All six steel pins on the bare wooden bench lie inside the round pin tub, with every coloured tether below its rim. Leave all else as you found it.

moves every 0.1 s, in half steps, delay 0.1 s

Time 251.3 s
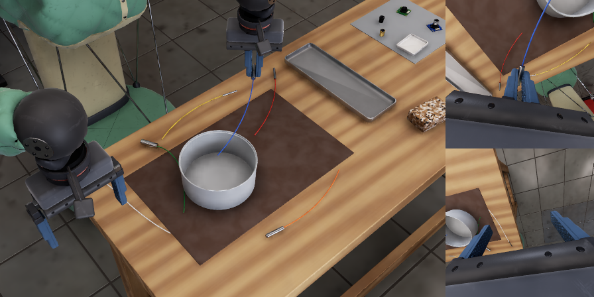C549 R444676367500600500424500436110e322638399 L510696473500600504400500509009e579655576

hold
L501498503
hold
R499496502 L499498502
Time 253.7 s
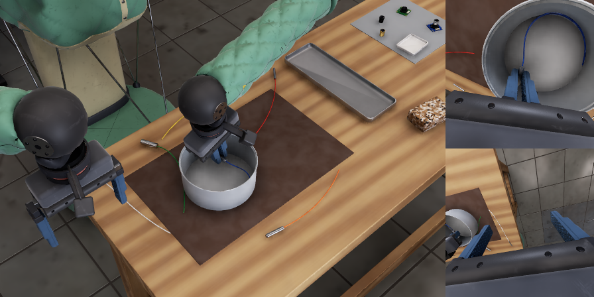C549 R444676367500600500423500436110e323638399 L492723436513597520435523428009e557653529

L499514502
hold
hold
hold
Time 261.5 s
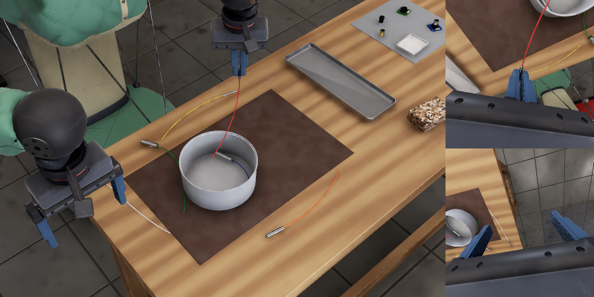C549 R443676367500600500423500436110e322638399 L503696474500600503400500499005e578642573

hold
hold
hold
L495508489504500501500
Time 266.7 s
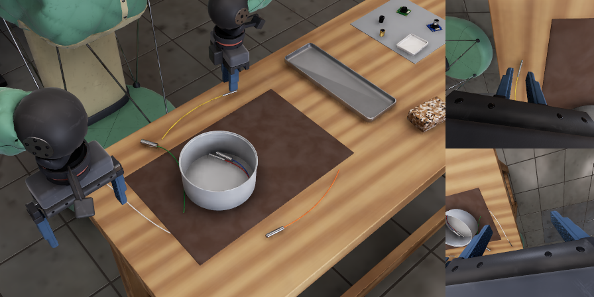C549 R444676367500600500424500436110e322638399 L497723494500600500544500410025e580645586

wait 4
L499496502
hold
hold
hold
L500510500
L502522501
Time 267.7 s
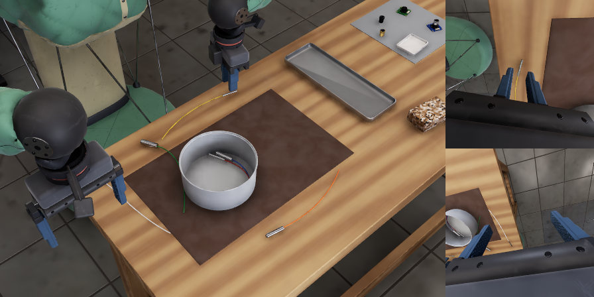C549 R444676367500600500423500436110e322638399 L497723494500600500543500410025e580645585

L502530501500502500500
L502528501
L499520502
L499512502499500502475
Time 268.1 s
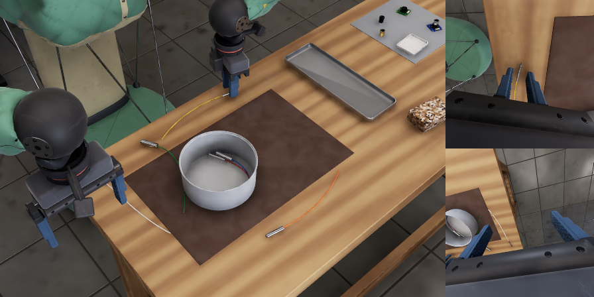C549 R444676367500600500424500436110e322638399 L497728493500600500543500410025e581648584

hold
hold
hold
L501496503
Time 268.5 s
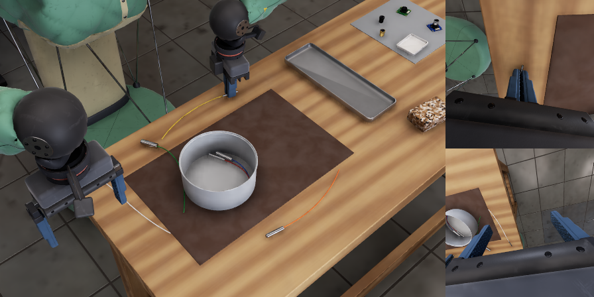C549 R444676367500600500424500436110e322638399 L497730493500600500543500410003e581650585

L501486503
L499470502498500503500
L499444502497500505500e502476516
L501422503494500508500e499470523
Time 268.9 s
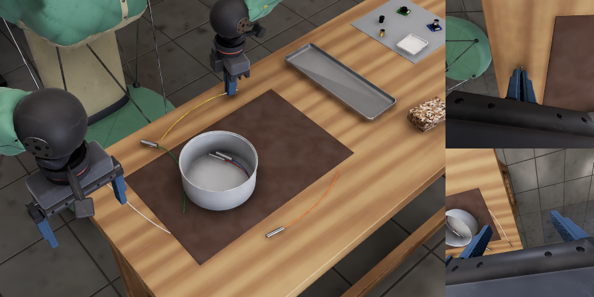C549 R444676367500600500424500436110e322638399 L497728493499600500543500410003e581649585

L500406500496500509500e501464527
L504406498496500509500e499470523
L516414484497500508500e501476517
L531430468e497478501
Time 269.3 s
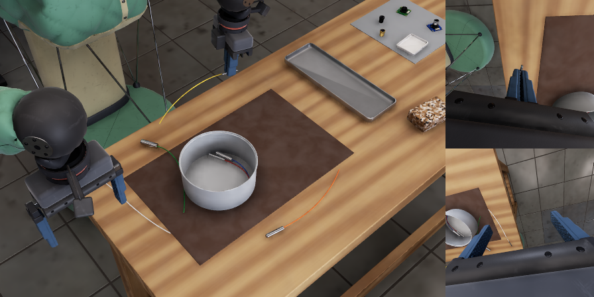C549 R443676367500600500423500436110e322639399 L497711493493600497543500410003e581641591

L551452445501500498500e493482474
L566468426503500492500e493484457
L578478415505500489500e490488443
L578482415505500489500e487490436
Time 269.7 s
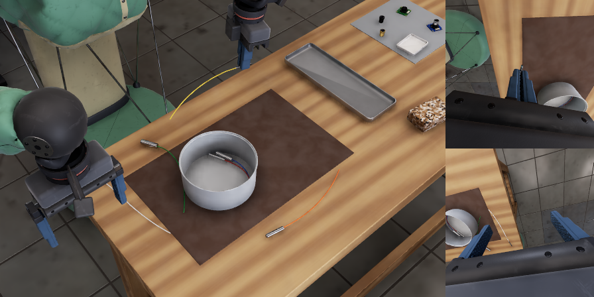C549 R444676367500600500423500436110e322638399 L507700482493600497543500410003e580636589

L577484417503500488500e488492439
L573484423502500489500e487494441
L556488441501500491500e487496448
L537492462502500494500
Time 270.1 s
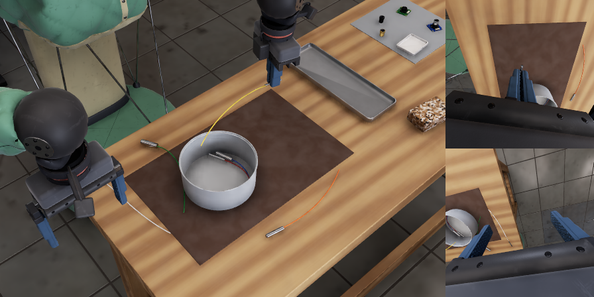C549 R444676367500600500424500436110e322638399 L522697465500600501543501410003e577633578

L518494483501500496500
hold
hold
hold
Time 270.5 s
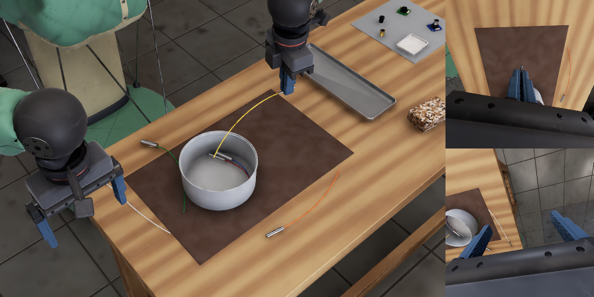C549 R444676367500600500423500436110e322638399 L527696460503600502543500410003e576632575

hold
hold
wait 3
L492510494501500496500
L481524482503500492500
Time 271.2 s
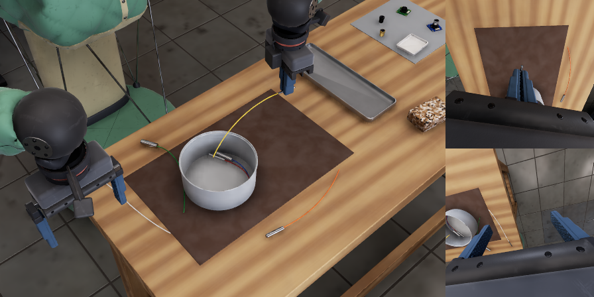C549 R443676367500600500423500436110e322638399 L527696460503600502543500410003e576632575

L466542465506500487500
L456550454508504484500
L453546452510516485500
L458532455511530488500e463504408
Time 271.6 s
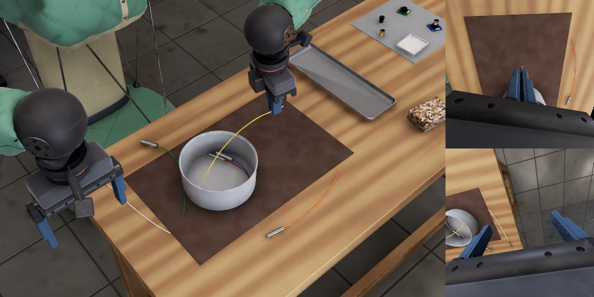C549 R444676367500600500424500436110e322638399 L520705452512599507541501409003e573633562

L462514460510546492500e464500421
L462502463512558496500e466502429
L457498460513562499500e466506432
R501496503 L451498455512562501500e463508430
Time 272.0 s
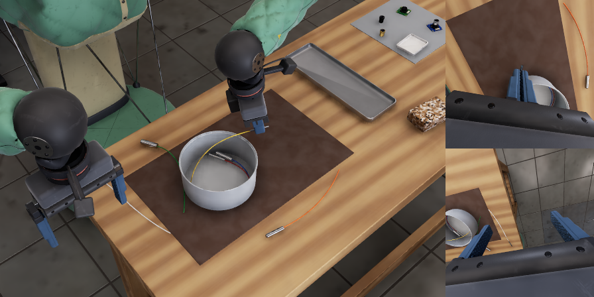C549 R444676367500600500424500436110e322638399 L512708443520598510508508401003e566632547

L448502451511556502500e460508430
L450510452511552505500
L464528467513540509500
L479550481516530513500
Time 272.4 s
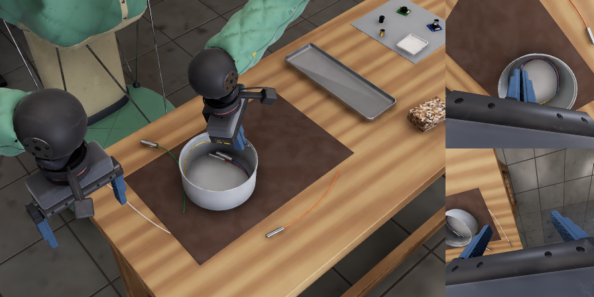C549 R444676367500600500424500436110e323638399 L502710433522597510469516406003e558633534

L496566495516520513500
L503566499514514514500
L503554502513510513500
L501534503509506508518e491532482
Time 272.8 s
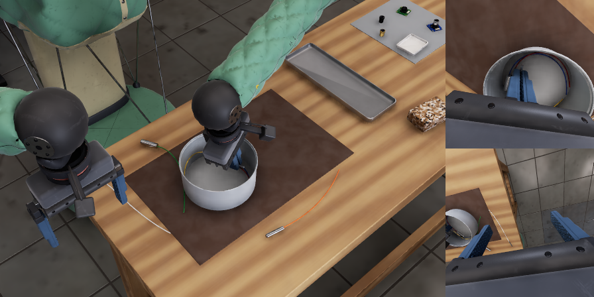C549 R444676367500600500424500436110e323638399 L501723431514597518455523414003e556642528

L501512503
L499500502502500501500
L501498503
hold
